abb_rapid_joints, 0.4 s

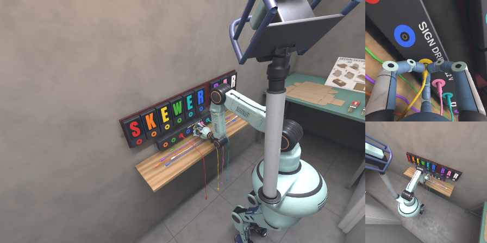R joints -4 59 120 5 -94 60, 575 27 867, 100 -1 -5, 2 -87 50, 6, tips 0 -12 131, 8 5 131, -11 6 132. Torso joints 271. Base. Camera -244 711 1661, 68 -47 -56, -62 -78 -10
MoveAbsJ [-4.5,58.8,120.4,5.0,-94.3,60.1], vmax, fine, tool0;
g_MoveTo 6.4;
Set_thumb [0.0,-11.7,131.3];
Set_index [8.2,4.7,131.5];
Set_middle [-10.8,6.2,132.1];
Set_torso [271.2];
Set_base [0.0,0.0,0.0];

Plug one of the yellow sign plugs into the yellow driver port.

g_MoveTo 19.0;
Set_thumb [-2.0,9.9,110.9];
Set_index [-19.6,-11.2,97.2];
Set_middle [18.1,-10.0,98.5];
Set_base [0.3,0.0,0.0];
